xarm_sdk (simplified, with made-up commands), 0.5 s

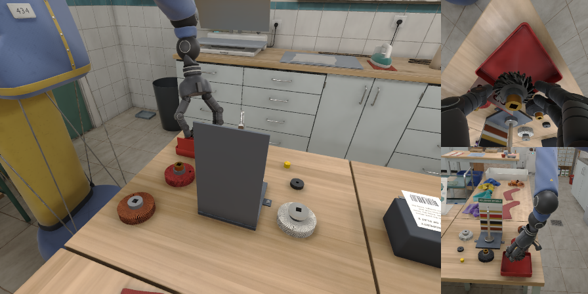R 738 -59 84, 23 -29 -93, 78 62 0, 81, tips 0 -54 177, 15 49 178, -15 51 178. Camera 951 -726 460, -18 82 -54, 98 22 1
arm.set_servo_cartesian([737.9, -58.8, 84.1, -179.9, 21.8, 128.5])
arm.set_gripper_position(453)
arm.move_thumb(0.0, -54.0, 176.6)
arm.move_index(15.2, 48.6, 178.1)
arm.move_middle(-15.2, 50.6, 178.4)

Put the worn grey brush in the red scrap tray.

arm.set_servo_cartesian([739.7, -57.6, 36.4, -179.8, 21.8, 128.1])
arm.set_gripper_position(369)
arm.move_thumb(0.0, -39.7, 175.7)
arm.move_index(15.2, 37.0, 177.0)
arm.move_middle(-15.2, 36.9, 177.2)
